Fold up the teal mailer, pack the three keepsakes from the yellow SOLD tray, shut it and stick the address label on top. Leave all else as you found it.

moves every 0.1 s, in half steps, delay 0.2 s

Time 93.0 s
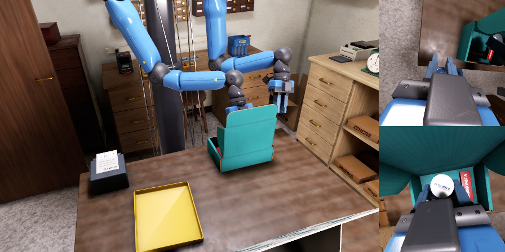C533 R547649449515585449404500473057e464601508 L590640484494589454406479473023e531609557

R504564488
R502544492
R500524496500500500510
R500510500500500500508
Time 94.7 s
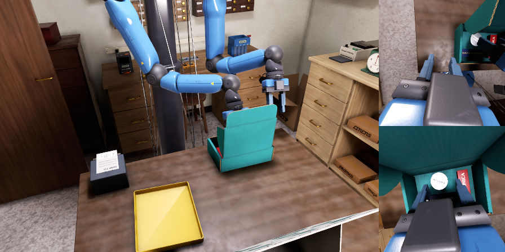C533 R543651450515585449404500473065e460603509 L582635477504587451401499490047e528609560

R394500520500502500460 L461474463495524472500
R391500516500502500462 L460474465495524472500
R395502509504500497500 L459474467495524472500
R409504492513496489500 L459474467495524472500
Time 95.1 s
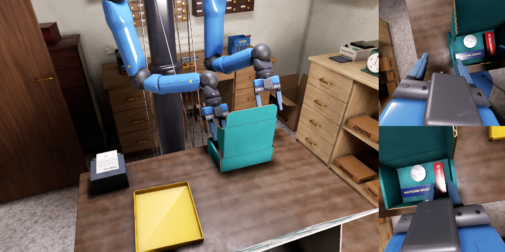C533 R521650455515585449404501473023e440608517 L574630469513583446402521508066e526609563

R424502473522492480500 L458474464495524472500
R438502455527490476500 L458478464495524472500
R451504444527492476500 L459478467495524472500
R475506437524492477500 L459476467495524472500
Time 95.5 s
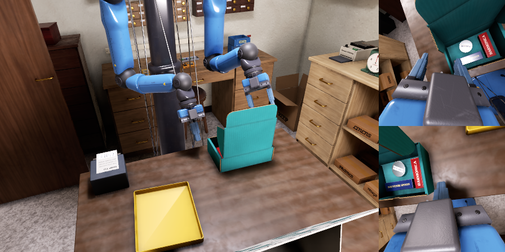C533 R500650453524588458405512471000e423609526 L564624461520577440413542524066e527609565

R498508436524492477500 L457476466495524472500
R527512442524492477500 L454476466495524472500
R550514450527492476500 L456478467495522472500
R560514455527492476500 L456478467495524472500
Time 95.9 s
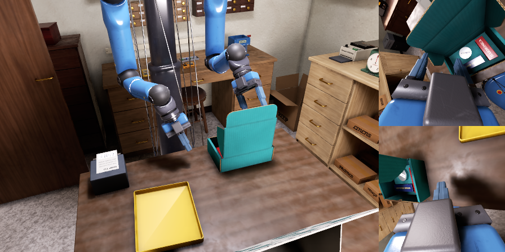C533 R494652440543587478412536469000e428609521 L555619454525570433430561537066e528609565

R564512457525492475500 L454478468495524472500
R565512460525490475500 L453478470495524472500
R566514463527490476500 L454478471495524472500
R564516471524492477500 L458482473495522475500
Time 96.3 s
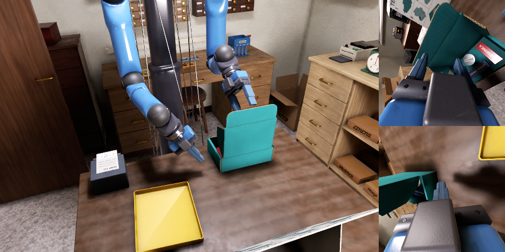C533 R507655429561580499423558473000e437607502 L545614446527561425453576545066e529609564

R560518478523494478500 L460484474494520477500
R562526499517494484500 L469492470497518480500
R569536524509496491500 L484504462499514486500
R555534529 L495508468498508492500
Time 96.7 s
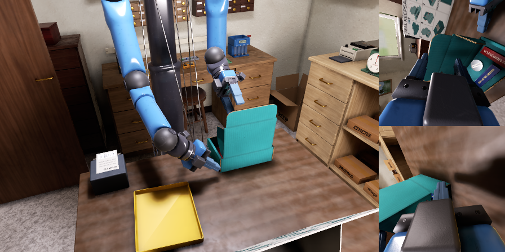C533 R519658422572567515436574480000e446598482 L536610441525554420475584548066e529609561

R524516515
L500500500
hold
R499500502
